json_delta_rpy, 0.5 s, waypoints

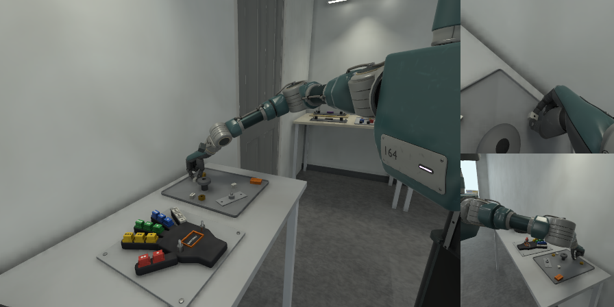R 550 -496 25, 7 -3 -100, 90 -42 7, 2, tips 15 35 124, 16 60 125, 7 44 73, -10 40 64, -21 39 58. Base. Camera 385 355 407, 2 -95 -31, -100 -1 -3

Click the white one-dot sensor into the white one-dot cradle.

{"arm": {"position": {"x": -1.8, "y": 68.8, "z": 55.1}, "rotation": {"roll": 0.1, "pitch": -0.1, "yaw": 13.4}, "grip": 0.00, "thumb": {"thumb_x": 1.0, "thumb_y": 9.9, "thumb_z": -3.0}, "index": {"index_x": 2.1, "index_y": -8.9, "index_z": -3.0}, "middle": {"middle_x": 0.0, "middle_y": 0.1, "middle_z": -5.1}, "ring": {"ring_x": 0.1, "ring_y": 0.0, "ring_z": -5.1}, "little": {"little_x": 0.8, "little_y": 0.8, "little_z": -3.8}}, "base": {"forward": 0.0, "left": 0.1, "turn_left": 0.0}}
